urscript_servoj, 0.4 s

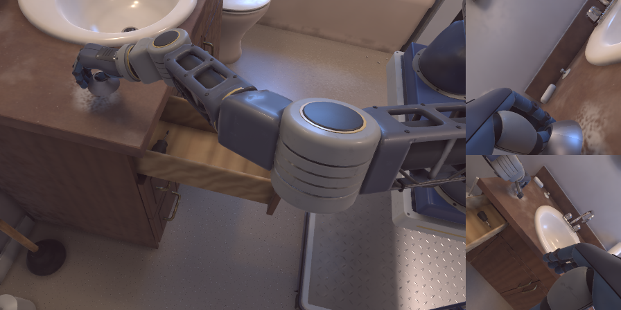R joints 4 -18 -2 146 12 15 -17, 503 -146 993, 0 0 -100, 100 0 0, 81, tips 13 -10 103, 18 89 104, 3 90 105, -11 90 102. L joints 33 81 68 84 25 -44 -89, 935 91 822, 49 4 -87, -87 6 -49, 0, tips 13 -33 104, 17 -45 105, 3 -42 105, -11 -40 102. Torso joints 456. Camera 601 515 1338, 3 -53 -85, -97 -21 9
servoj([0.0707, -0.3154, -0.0385, 2.5535, 0.2081, 0.2662, -0.2938]) # right
rq_move(0) # right
set_thumb([0.013, -0.010, 0.103]) # right
set_index([0.018, 0.089, 0.104]) # right
set_middle([0.003, 0.090, 0.105]) # right
set_ring([-0.011, 0.090, 0.102]) # right
servoj([0.5756, 1.4117, 1.1925, 1.4729, 0.4415, -0.7634, -1.5519]) # left
rq_move(255) # left
set_thumb([0.013, -0.033, 0.104]) # left
set_index([0.017, -0.045, 0.105]) # left
set_middle([0.003, -0.042, 0.105]) # left
set_ring([-0.011, -0.040, 0.102]) # left
set_torso([0.456])

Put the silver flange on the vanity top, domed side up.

servoj([0.5116, 1.4747, 1.1670, 1.3172, 0.3807, -0.6972, -1.5365]) # left
set_thumb([0.014, -0.041, 0.101]) # left
set_index([0.017, -0.039, 0.102]) # left
set_middle([0.003, -0.038, 0.103]) # left
set_ring([-0.011, -0.039, 0.102]) # left
